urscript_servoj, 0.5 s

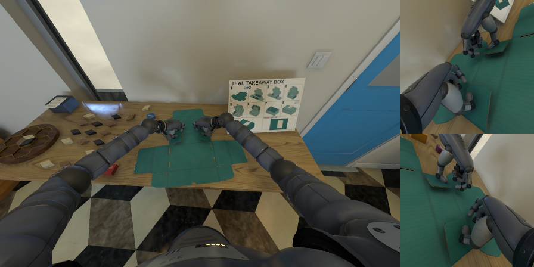R joints 41 19 -42 71 56 -47 -22, 653 -62 19, 14 16 -98, 68 70 21, 14, tips 17 27 106, 17 67 108, 6 43 75, -10 41 66, -21 39 60. L joints 52 26 -65 71 66 -36 -13, 654 59 19, 15 -16 -98, -68 70 -22, 14, tips 17 -27 107, 17 -67 108, 6 -43 74, -10 -40 66, -22 -39 60. Torso joints 787. Base. Head -6 49. Camera 126 -8 615, 65 -7 -76, -11 -99 0
servoj([0.7215, 0.3330, -0.7407, 1.2403, 0.9709, -0.8277, -0.3803]) # right
rq_move(219) # right
set_thumb([0.017, 0.027, 0.106]) # right
set_index([0.017, 0.067, 0.108]) # right
set_middle([0.006, 0.043, 0.075]) # right
set_ring([-0.010, 0.041, 0.066]) # right
set_little([-0.021, 0.039, 0.060]) # right
servoj([0.9065, 0.4528, -1.1270, 1.2359, 1.1509, -0.6242, -0.2217]) # left
rq_move(219) # left
set_thumb([0.017, -0.027, 0.107]) # left
set_index([0.017, -0.067, 0.108]) # left
set_middle([0.006, -0.043, 0.074]) # left
set_ring([-0.010, -0.040, 0.066]) # left
set_little([-0.022, -0.039, 0.060]) # left
set_torso([0.787])
set_base([0.000, 0.000, 0.0000])
set_head([-0.1078, 0.8565])

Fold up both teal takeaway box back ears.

servoj([0.7167, 0.3246, -0.7448, 1.2324, 0.9389, -0.8176, -0.3559]) # right
set_thumb([0.017, 0.027, 0.107]) # right
set_index([0.018, 0.067, 0.108]) # right
set_middle([0.006, 0.044, 0.075]) # right
set_ring([-0.010, 0.041, 0.067]) # right
set_little([-0.021, 0.039, 0.059]) # right
servoj([0.9017, 0.4451, -1.1296, 1.2296, 1.1175, -0.6199, -0.1888]) # left
rq_move(218) # left
set_index([0.017, -0.068, 0.108]) # left
set_middle([0.006, -0.044, 0.075]) # left
set_ring([-0.010, -0.040, 0.067]) # left
set_little([-0.021, -0.039, 0.060]) # left
set_base([0.000, 0.000, 0.0001])
